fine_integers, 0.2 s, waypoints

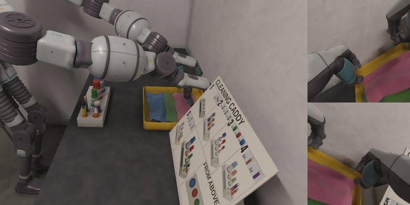R 968 -375 96, 30 0 -95, 95 -2 30, 27, tips 21 34 153, 30 81 155, 6 82 154. L 960 -177 93, 30 0 -95, -95 1 -30, 28, tips 21 -34 153, 30 -82 154, 6 -82 155. Base. Camera 716 -1167 611, 6 84 -54, 100 -4 6
96849,-37509,9601,20761,20429,3209,2729,2133,3401,15324,2978,8145,15461,572,8194,15414,95997,-17676,9255,-20528,20684,-3170,2771,2117,-3390,15307,2980,-8211,15429,582,-8190,15467,0,0,0

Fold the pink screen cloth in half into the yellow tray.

96254,-37384,10201,20763,20429,3208,3917,2133,2701,15324,2978,8845,15461,572,8894,15414,95226,-16714,9766,-20406,20568,-3337,3993,2117,-2690,15307,2980,-8911,15429,582,-8990,15467,-8,3,1
